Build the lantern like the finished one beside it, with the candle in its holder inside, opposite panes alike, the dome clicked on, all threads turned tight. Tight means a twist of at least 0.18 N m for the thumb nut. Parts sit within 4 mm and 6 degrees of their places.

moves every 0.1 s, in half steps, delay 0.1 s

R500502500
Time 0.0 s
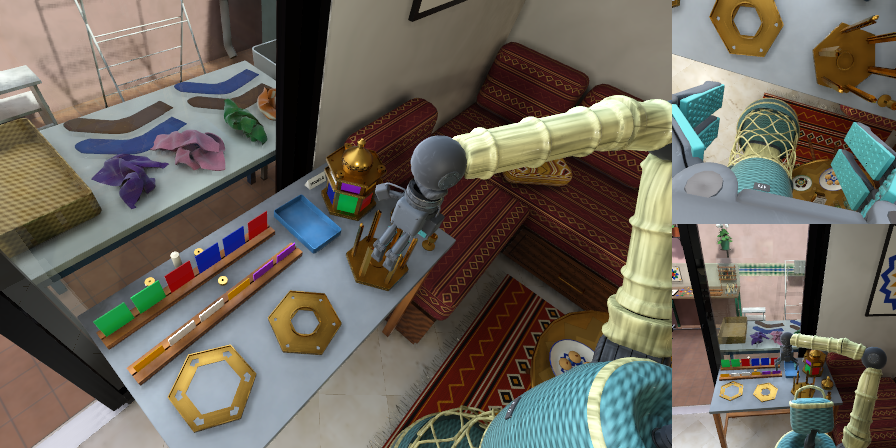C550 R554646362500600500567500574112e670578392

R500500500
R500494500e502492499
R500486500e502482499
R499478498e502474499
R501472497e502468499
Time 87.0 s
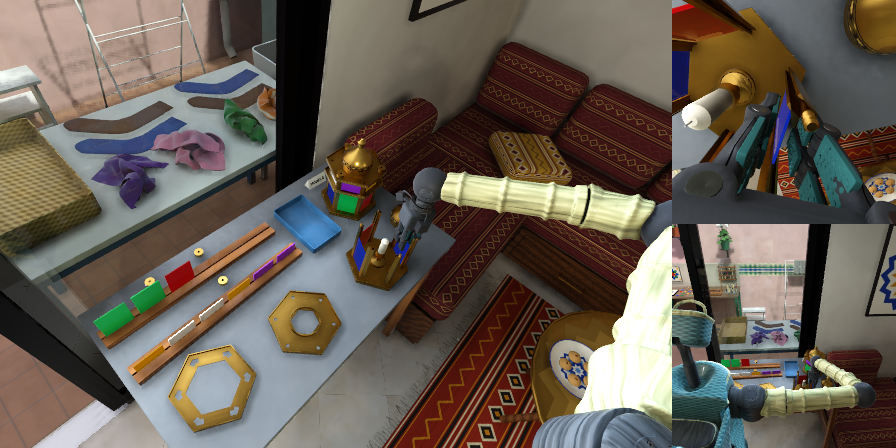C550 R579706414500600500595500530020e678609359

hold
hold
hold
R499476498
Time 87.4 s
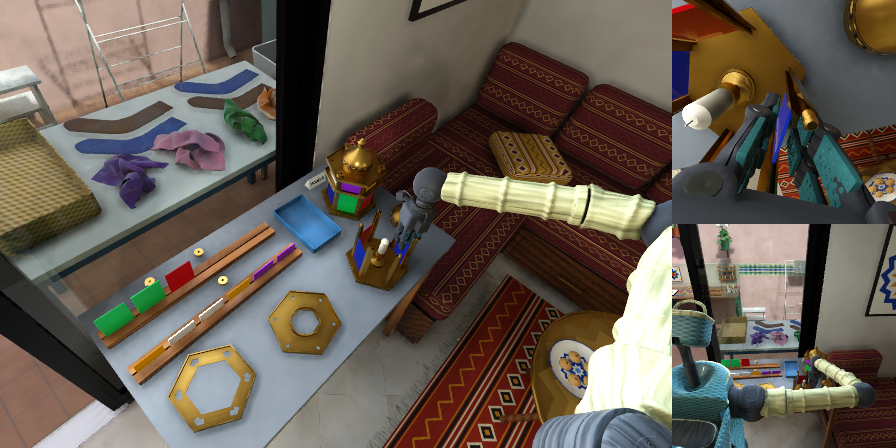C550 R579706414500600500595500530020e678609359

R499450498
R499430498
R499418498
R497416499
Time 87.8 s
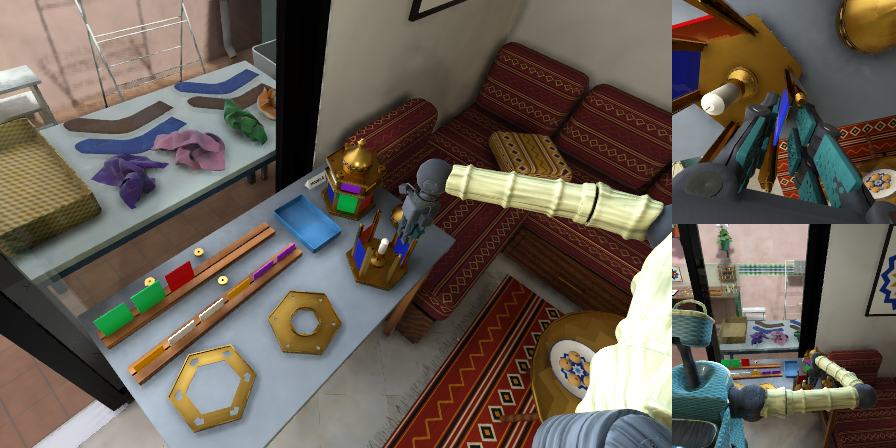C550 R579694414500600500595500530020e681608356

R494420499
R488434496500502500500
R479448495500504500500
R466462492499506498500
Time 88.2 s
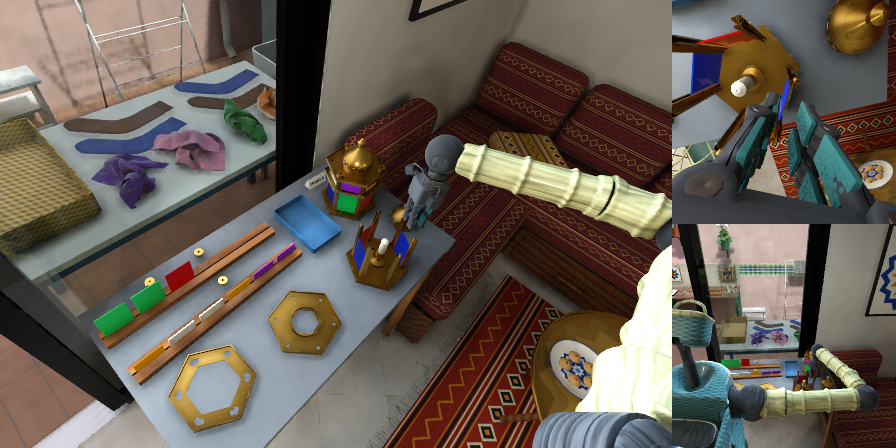C550 R577678413499600501596500529020e682607355

R453476488499508498500
R438490484500512500500
R424498481500514500503
R411502475500516500500e439496548
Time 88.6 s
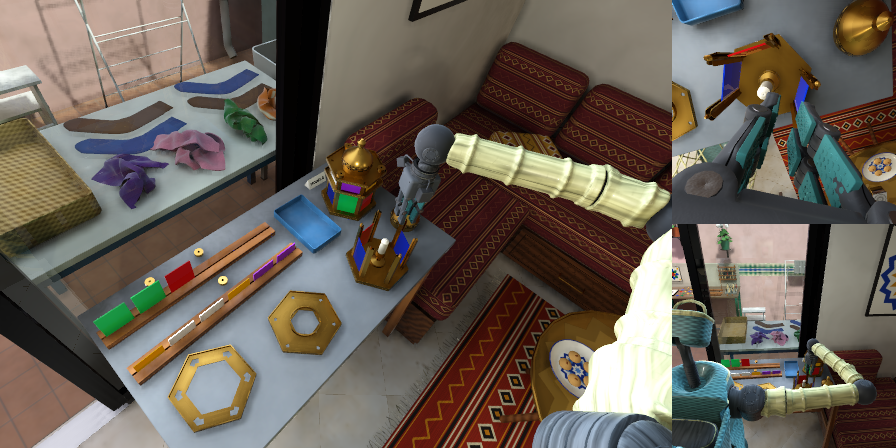C550 R568674411500600500597500523020e676604360

R400506473500518500500e434502549
R397510473500520500500
R396506474500520500500
R395508472500520500500
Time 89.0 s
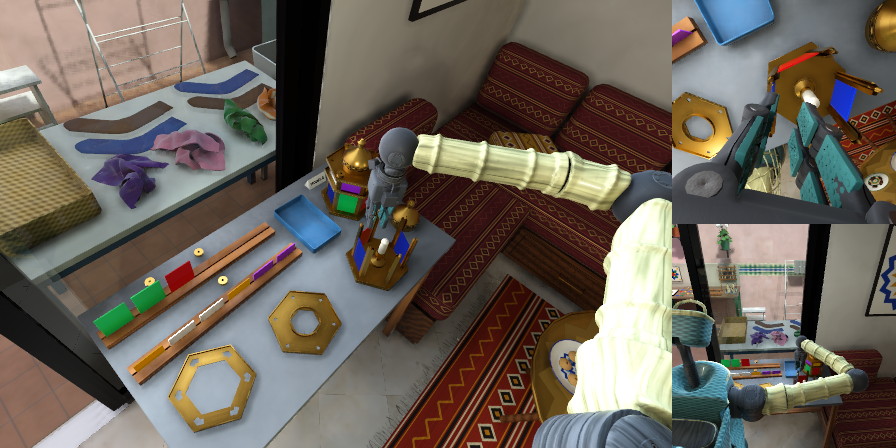C550 R544675405501600500600499507023e656602374

R395510472501520502500e409496544
R396512471501520502500e409502540
R396514471501520502500
R395514472501520502500
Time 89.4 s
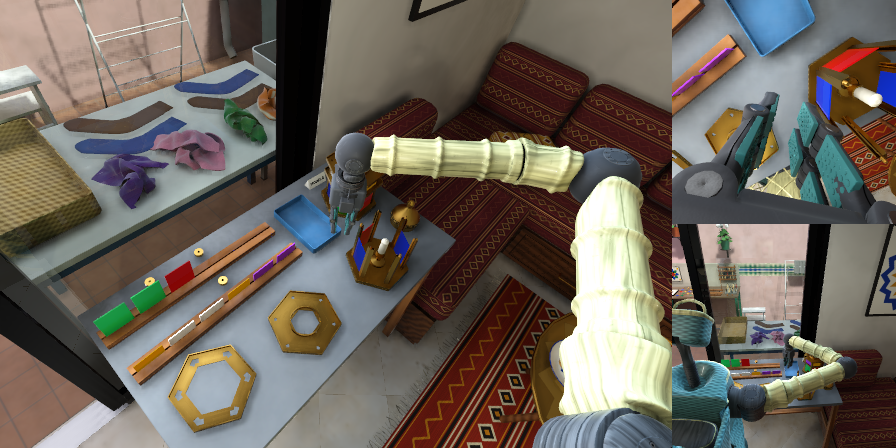C550 R521678399501600500600499491023e635601383

R397516473500520500503e404502529
R397518473500520500500e403508524
R397518473499520503500e400506519
R397518473501520502500e399506515
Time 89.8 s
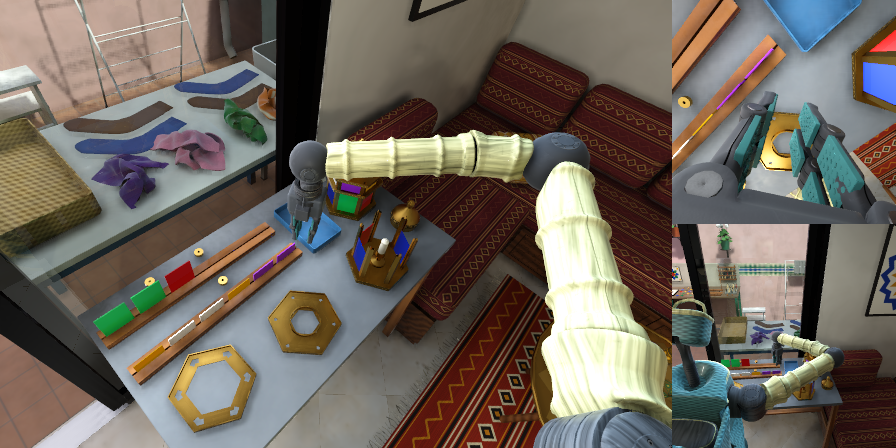C550 R497682393501600500597499476026e612601389

R397516473501520502500e399506510
R397516473501520502500e398508506
R397518473501520502500e397510501
R397518473501518502500e394512496
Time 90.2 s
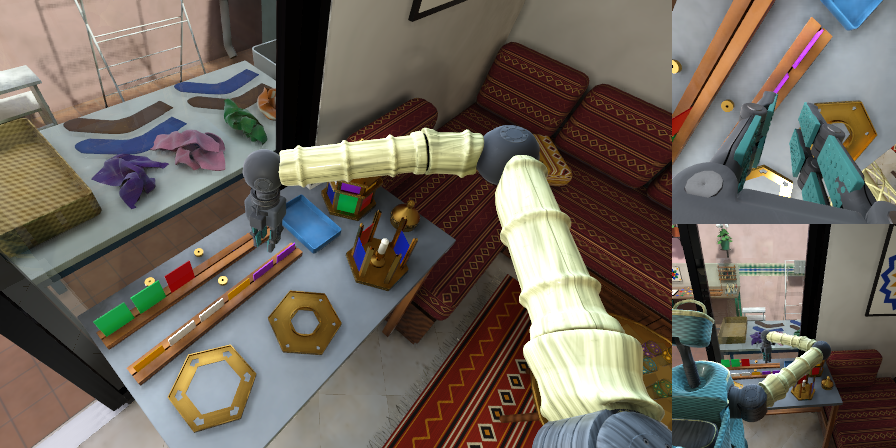C550 R474686387501600500592499461026e589603390

R398518474501518502503
R397518475501520502500e400514488
R397516473501520502500e400516483
R403518474501520502500e403516481
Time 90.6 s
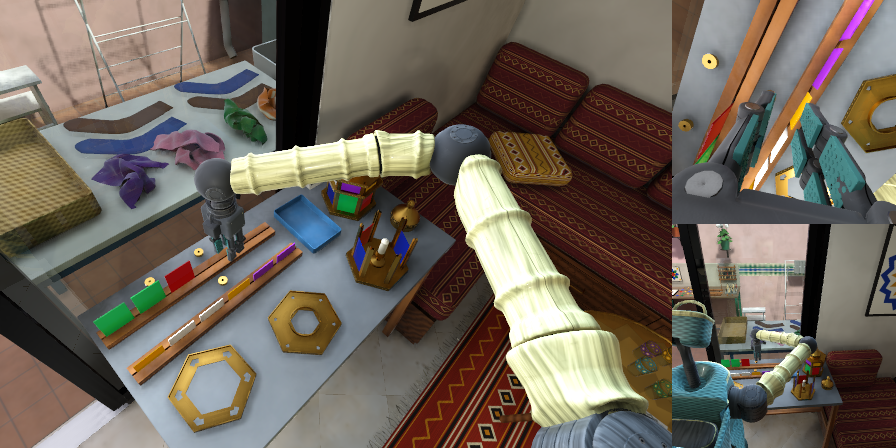C550 R451690381501600500585499447029e565606387

R410516476501518502500e412514477
R422514480501514502500e422514478
R434512484501512502500e437514477
R449508489501510502500e454512482
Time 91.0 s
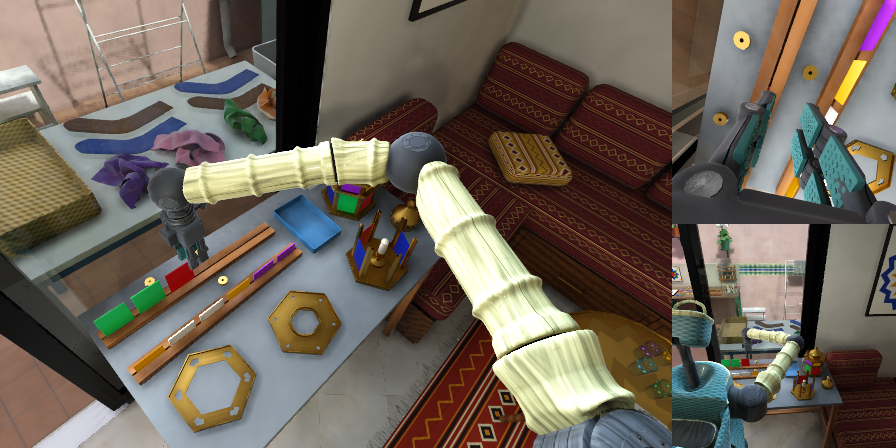C550 R432694376501600500578499437029e548609382

R462510490501508502500
R476520492
R486518497500502500500
R497512499
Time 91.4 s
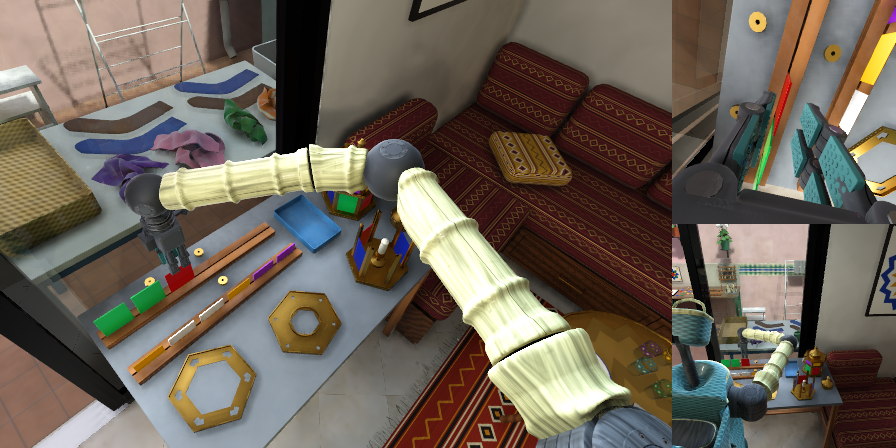C550 R424697374500600500574500433029e541611379

hold
hold
hold
R500512500
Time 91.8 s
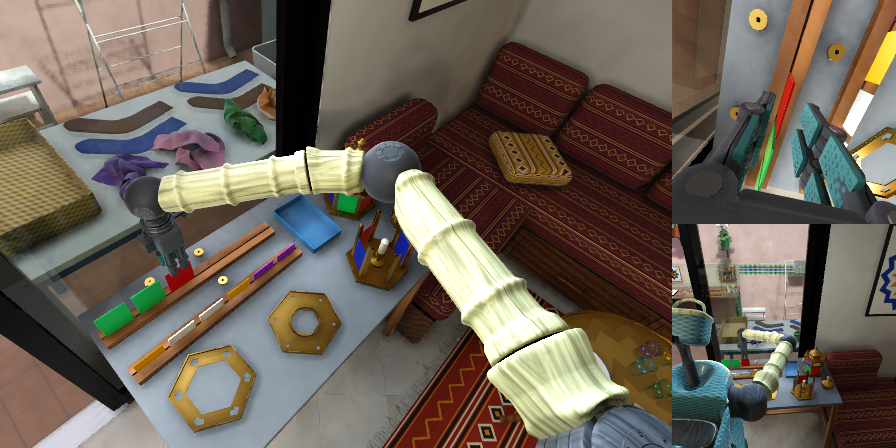C550 R424698374500600500574500433029e541612379

R500526500
R502534499
R503534501
R503530501e499520498
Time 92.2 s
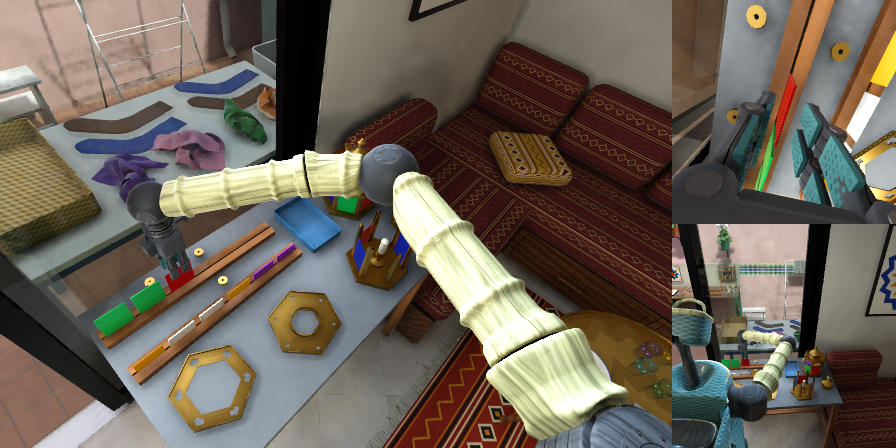C550 R425704374500600500574499433029e540614379

R500522500e499520498
R500512500
R500504500
hold
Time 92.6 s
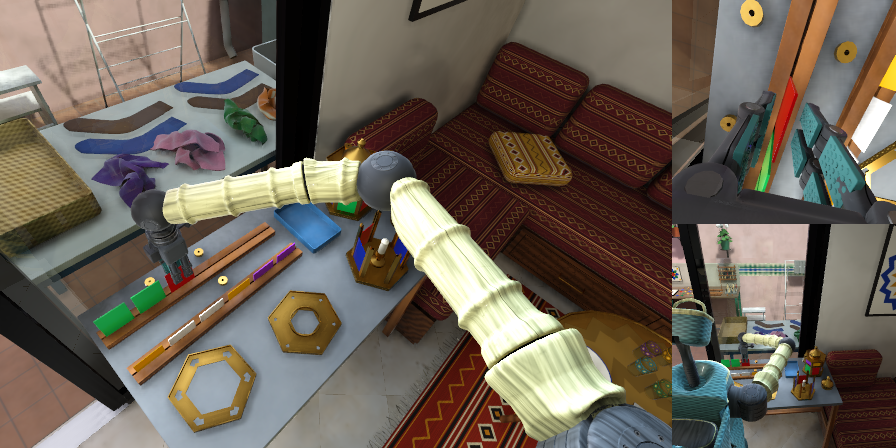C550 R425708374500600500574499433029e540617379

R501500497500500500471
hold
R500500500
hold
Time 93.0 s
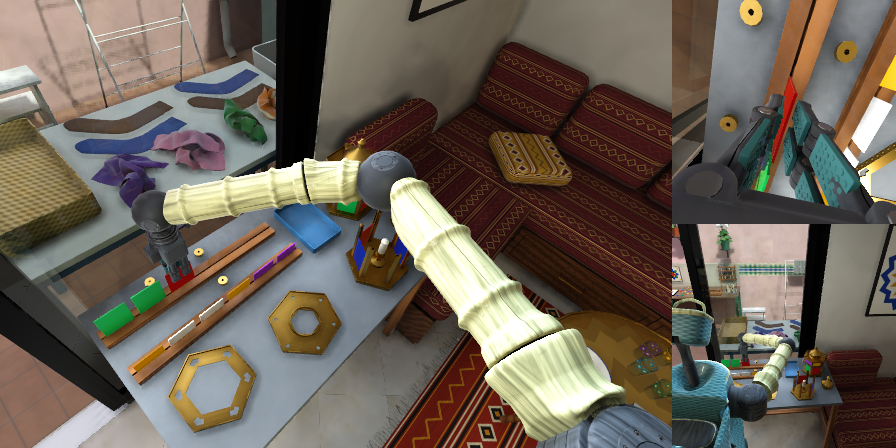C550 R425708374500600500574500433002e540617379

R500498500
hold
hold
hold
R500478500
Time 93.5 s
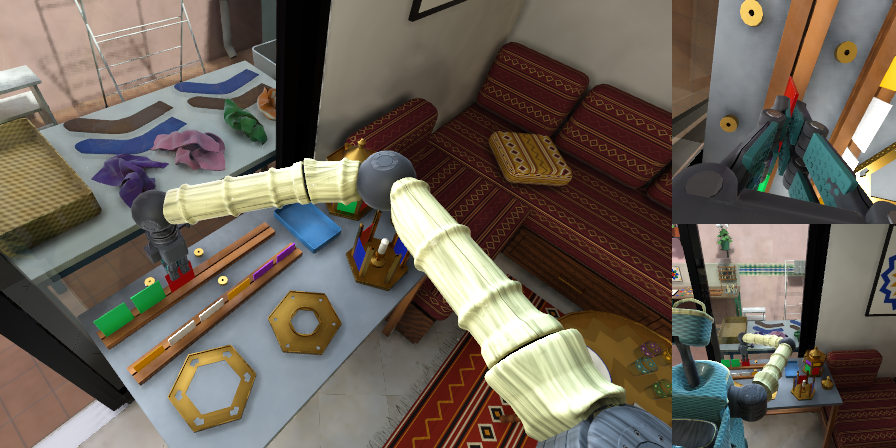C550 R425708374500600500574500433002e540617379

R500452500
R500430500e506468506
R502420499e506464506
R504426499e509460506
